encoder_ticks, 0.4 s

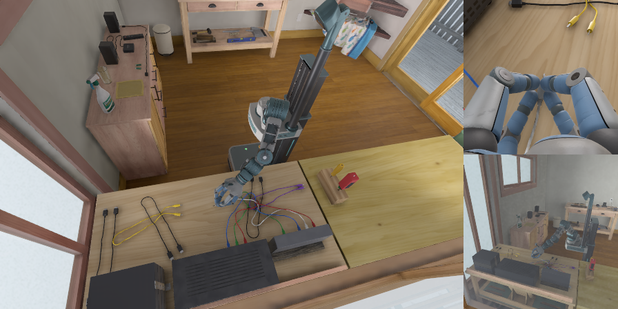R joints -77 15 39 100 28 0 164, 499 572 68, 69 29 -67, -17 -83 -53, 14, tips 0 -15 155, 12 0 154, 0 19 157, -19 0 157. Torso joints 557. Base. Camera 592 971 1083, -18 -54 -82, -97 22 7
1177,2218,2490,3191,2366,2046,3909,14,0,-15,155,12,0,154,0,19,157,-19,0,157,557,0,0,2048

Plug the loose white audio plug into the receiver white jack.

1197,2204,2419,3223,2297,2044,3821,0,0,-15,155,13,0,154,0,12,155,-12,0,154,557,0,0,2048
